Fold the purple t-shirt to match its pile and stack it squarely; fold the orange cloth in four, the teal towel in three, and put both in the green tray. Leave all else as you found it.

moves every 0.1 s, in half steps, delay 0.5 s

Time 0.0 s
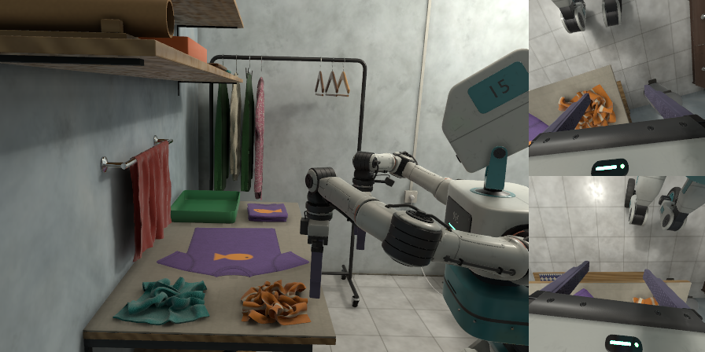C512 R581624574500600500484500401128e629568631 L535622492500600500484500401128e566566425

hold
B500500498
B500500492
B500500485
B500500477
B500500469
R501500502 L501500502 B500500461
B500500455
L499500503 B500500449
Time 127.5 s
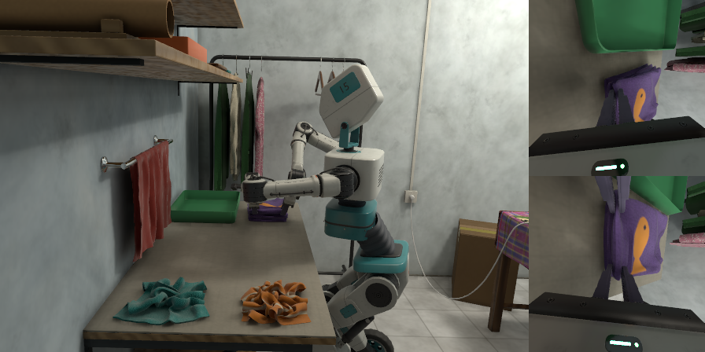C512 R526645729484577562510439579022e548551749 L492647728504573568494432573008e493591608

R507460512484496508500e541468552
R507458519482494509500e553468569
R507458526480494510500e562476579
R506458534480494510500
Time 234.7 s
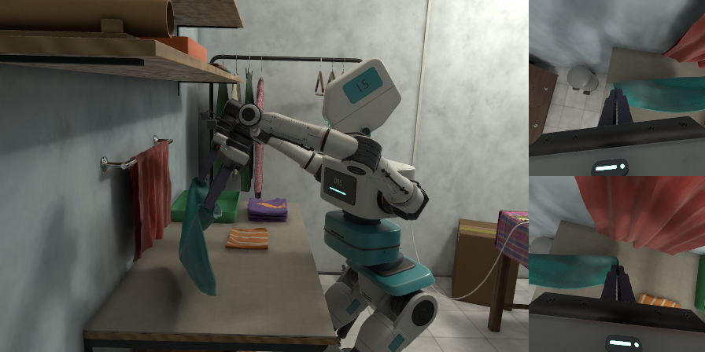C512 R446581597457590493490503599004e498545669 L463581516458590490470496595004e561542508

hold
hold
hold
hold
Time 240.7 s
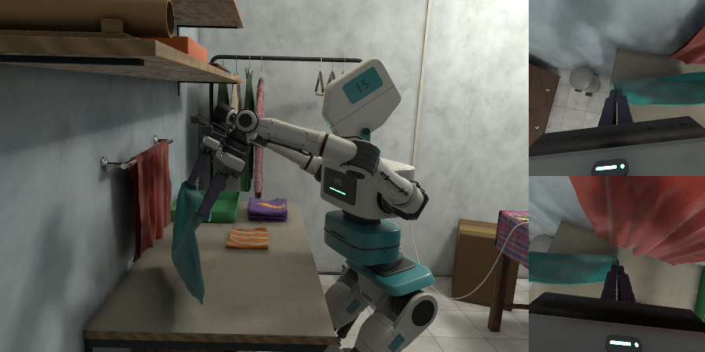C512 R437585598457590490482502598004e496549669 L460585510457590489470497595004e560545507

R505530501 L506532499
R509534504 L509534499
R509536504 L510534501
R510534505 L513534502
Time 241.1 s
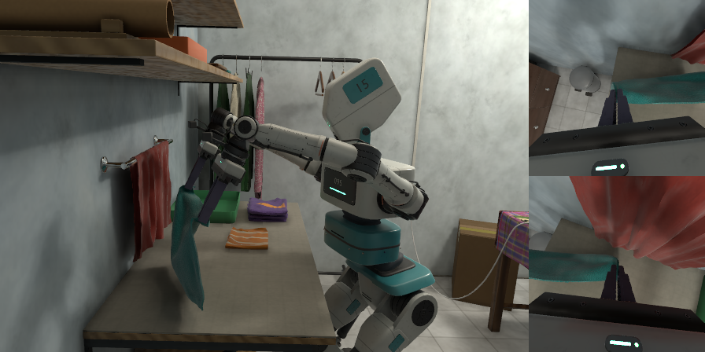C512 R435589599457590488478503598004e495551672 L460589509458590489469497595004e561546505

R515532505 L516534504
R522532505501500497500 L522530505499500498500
R528530509 L527530507
R534530510 L534528510e525496483
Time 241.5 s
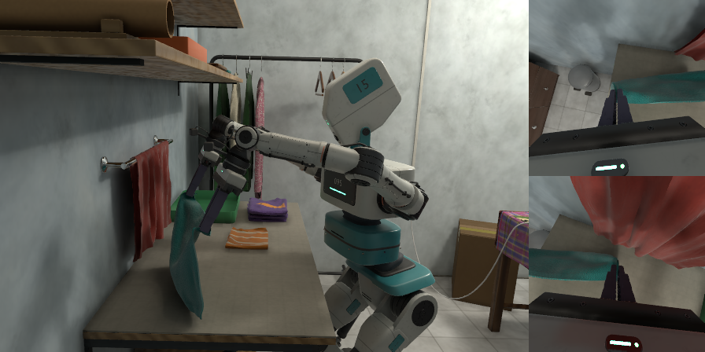C512 R437596599457590488477503597004e494554675 L462596509457590489469497595004e563548501

R537528511 L538528510501500497500
R538528510501500497500 L539528511
R537530511 L538530510
R537532511501500497500 L537530511501502497500
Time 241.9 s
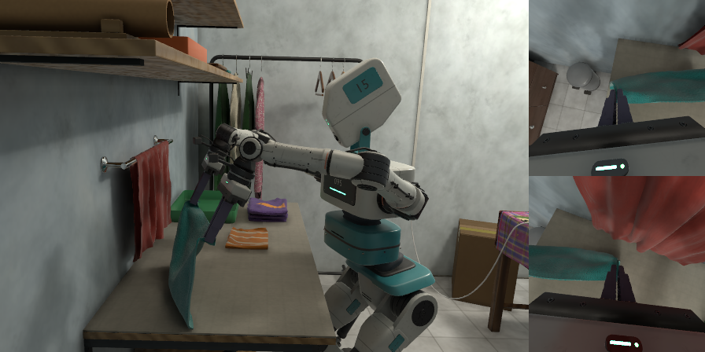C512 R440603600458590488478503597004e494556679 L466603510458590488469498595004e567550497

R537530511501500497500 L537530511502502496500
R537528511502500496500 L537530511
R537528511502500496500 L537530511501500497500
R537530511e504502514 L537528511500500496500
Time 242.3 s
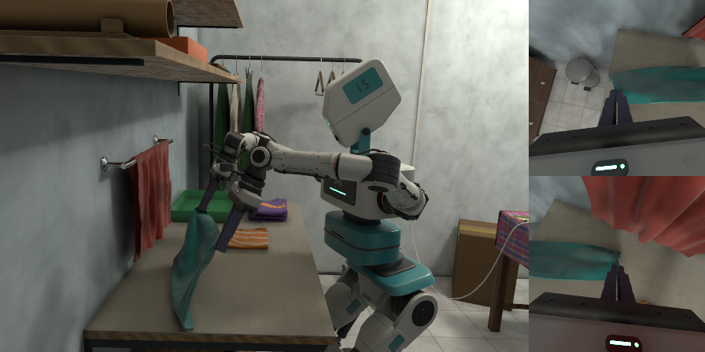C512 R448610603459590488477503597004e495558684 L474610512459590488469498595004e573550493

R537530511501500497500 L537528511
R537528511500500496500 L538530510501500497500
R538530510 L538530510501500497500
R538532510501500497500 L537530511
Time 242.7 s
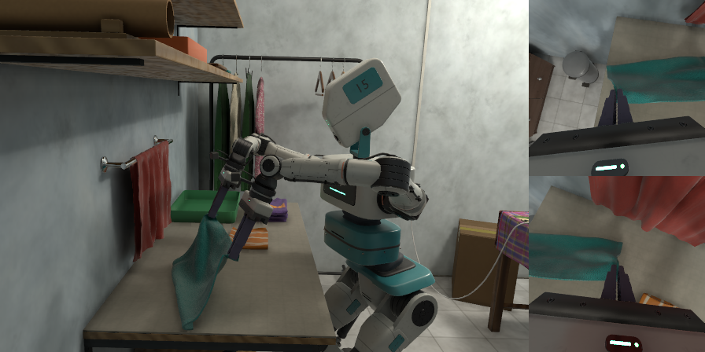C512 R455615605460591489478502597004e495560686 L481615514460591489469498595004e576551490

R537532511502500496500 L536530509501500497500
R535530512501500495500 L537532511501500495500
R537530511501500495500 L537532511501500495500e513502494
R537532511501500495500 L538532510501502495500
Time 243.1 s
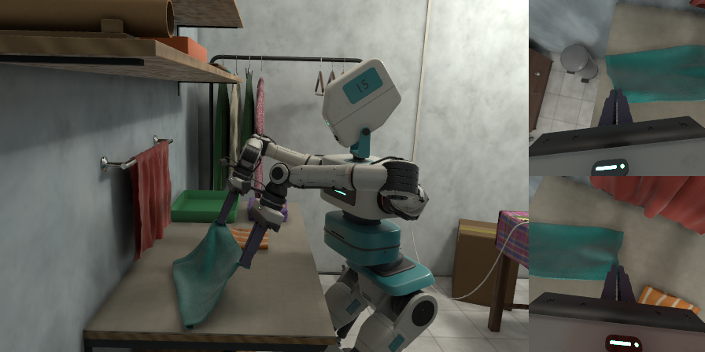C512 R464623607462592489478503597004e495562690 L490623517462592489469498595004e581553487

R537534511501500495500 L538532510501502495500
R537534511501500495500 L538534510501500495500
R537534511501500495500 L536534509501500495500
R537534511501500495500e500502500 L536532509501500495500
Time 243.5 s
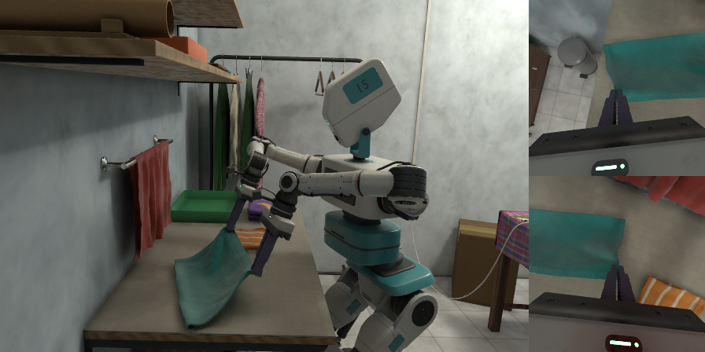C512 R472629609465593489478503597004e495564692 L498629519465593490469498595004e584555485

R535532512503500493500e498504501 L536532509501500495500
R534530510e497510499 L536532509501500495500
R534532510501500495500 L536532509501500495500
R536530509501500495500 L534530510501500495500
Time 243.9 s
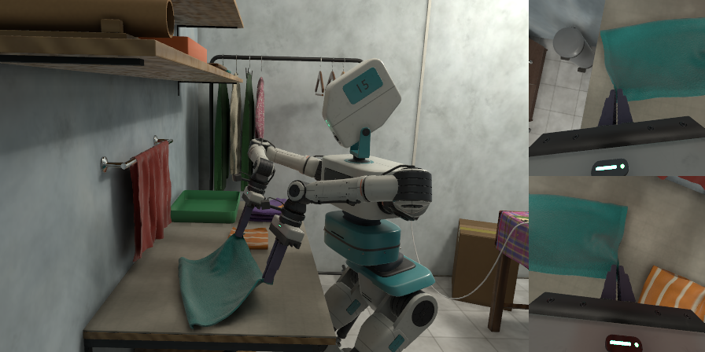C512 R480636611468594490478502597004e495567693 L505636521467594491469498595004e586557483

R534528510501500495500 L534528510501500495500
R531528509501498495500 L533528508501502495500
R528526509501500495500 L530526507501502495500
R526522508502500496500 L526522508501500495500
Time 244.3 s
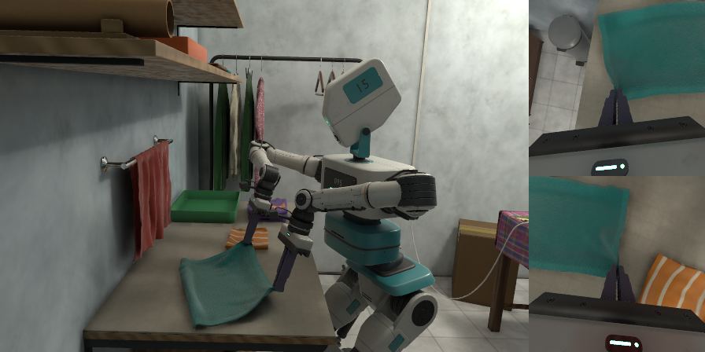C512 R488644614471595492478502598004e495569693 L514644523471596492469499595004e589560481

R523520507502500496500 L523520507501500495500
R522516505 L519516505e500500500
R519514505500500496500 L516514504501500497500
R515512505 L516512504501500497500
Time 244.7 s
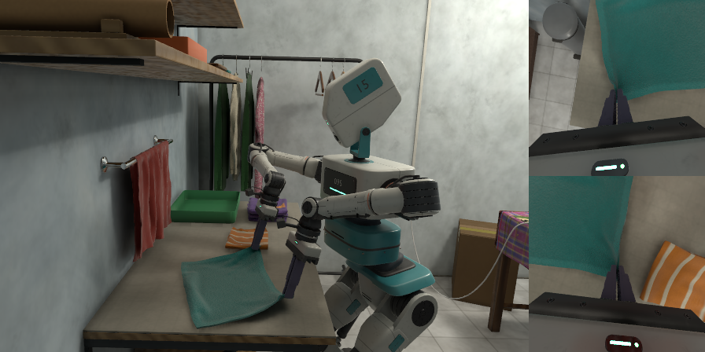C512 R495650616475597492478502597004e494572693 L521650525475597493469499595004e590562480

R512512504501500497500 L514510503501500497500
R510508501 L511508503501500497500
R507506500 L508506502
R505502501502500499500
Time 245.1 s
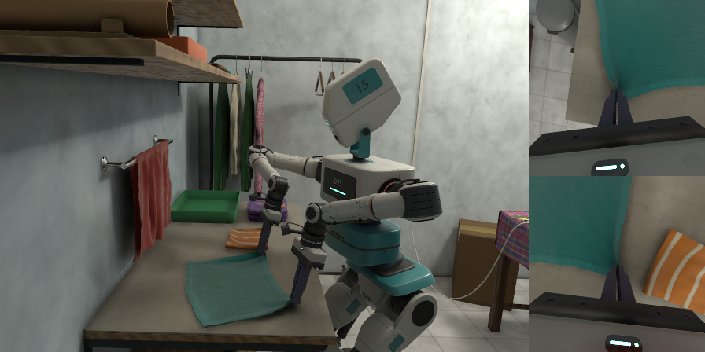C512 R500654617477597494478501598004e494573692 L525653526478597494469499595004e590563480

R503500501
hold
hold
hold
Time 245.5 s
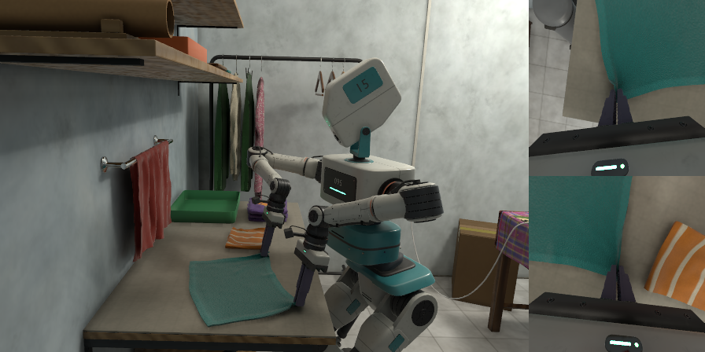C512 R503656618479598494478502598004e494575692 L528656527480598495468499595004e591564479

R498502504 L501502497
R498502508 L502504492e509514495
R498504508 L504504491e512520493
R498502508 L502502492500500500526e510518494
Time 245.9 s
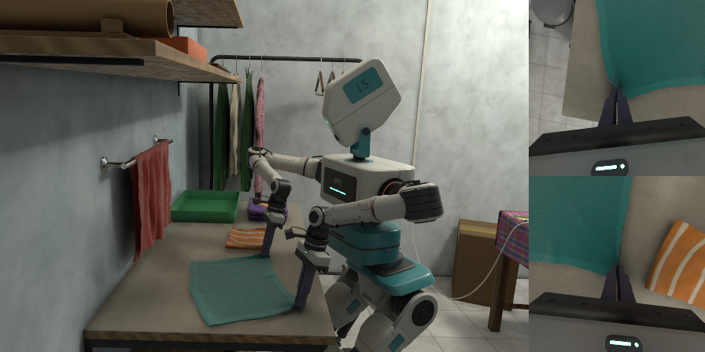C512 R503656618480598494478501598004e493575691 L529656527480598495468499595004e591564479

L501502495
hold
hold
hold
hold
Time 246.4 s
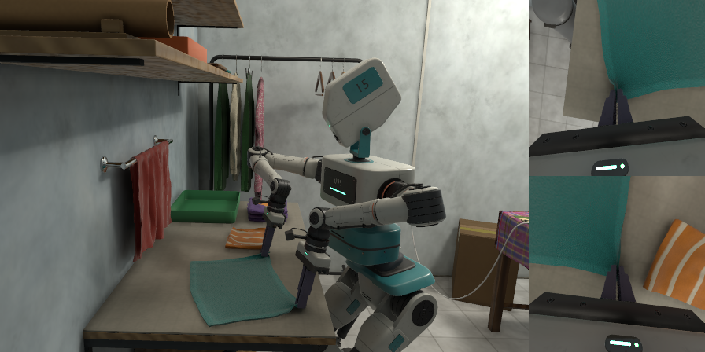C512 R503657619479598494478501598004e494575694 L529657525480598495468499595004e593567478

hold
hold
L498500501
hold
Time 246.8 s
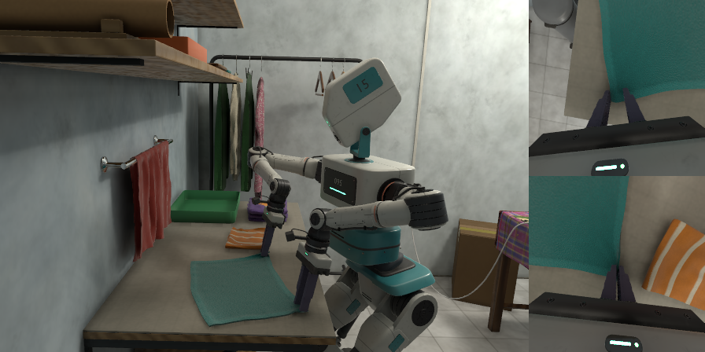C512 R503657620480598494478501598004e494575694 L529657525480598494469499595030e593568478

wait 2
L499498498
L499496498
L501492497
L501490497
L501488497
L500486496498498501500
L500484496
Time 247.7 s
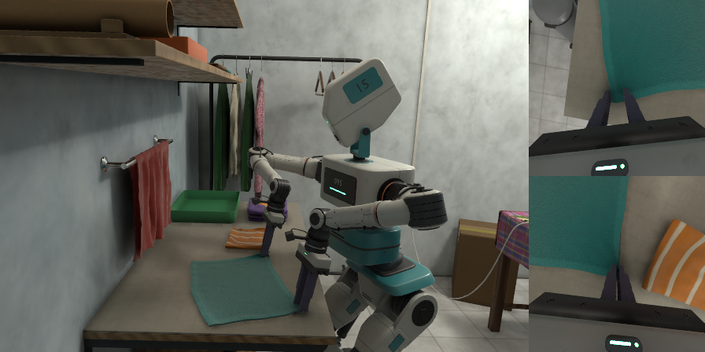C512 R503657620480598494478501598004e494575694 L529657525480598494469499595030e593567478

L498482497
L498482497
L499482498
L499484498497498499500
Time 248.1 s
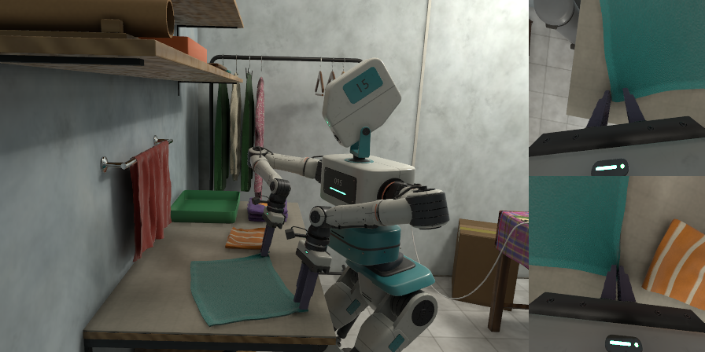C512 R503657620480598494478501598004e494575694 L529654524480598494468499595030e594567478

L499486498
L497488499498498501500
L499492498498498501510
L497496499
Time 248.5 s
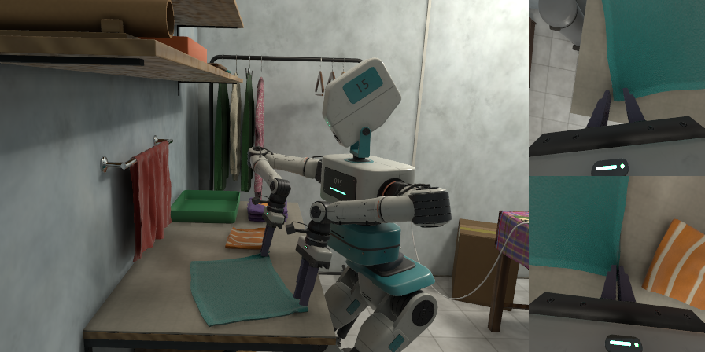C512 R503657620480598494478501598004e494575694 L529651523479598494468499595030e596565478

L497498502500498500500
L495500503
L492500502
L489500504498498501500
